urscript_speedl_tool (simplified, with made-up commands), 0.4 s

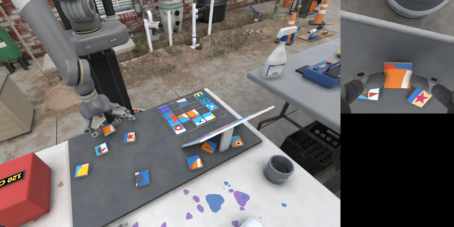R -316 535 495, 3 100 2, 81 -4 58, 39, tips 0 -32 158, 30 115 165, 0 31 160, -30 115 165. Base. Camera 590, -6 69 73, 100 8 0

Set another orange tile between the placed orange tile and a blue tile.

speedl(in_tool([-0.061, 0.248, -0.015, -0.02, 0.00, 0.10]), a=5)
rq_move(215)
set_thumb([0.000, 0.000, 0.000])
set_index([0.000, 0.000, 0.000])
set_middle([0.000, 0.000, 0.000])
set_ring([0.000, 0.000, 0.000])
set_base([0.000, 0.000, 0.000])
